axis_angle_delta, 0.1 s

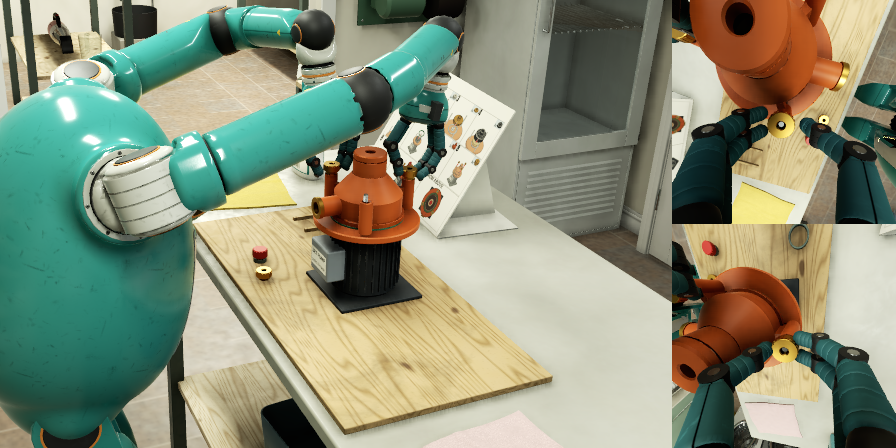R 539 -44 231, -19 -1 -98, 98 -1 -19, 21, tips 0 -20 145, 12 18 146, -12 19 146. L 418 25 230, 9 -16 -98, -97 -22 -6, 35, tips 0 26 146, 12 -26 147, -12 -26 147. Base. Camera -228 -1359 813, 39 82 -42, 91 -42 4

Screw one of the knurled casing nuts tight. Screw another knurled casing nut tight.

right position: 0.0 0.0 0.0; rotation: -0.39 0.76 -0.52 0.1; gripper: 0.7; thumb: 0.0 0.9 -0.3; index: 0.0 -0.5 -0.1; middle: 0.0 -0.5 -0.2
left position: 0.1 -0.1 0.0; rotation: -0.09 0.16 0.98 28.0; gripper: 3.5; thumb: 0.0 0.0 0.0; index: 0.0 0.1 0.0; middle: 0.0 0.0 0.0
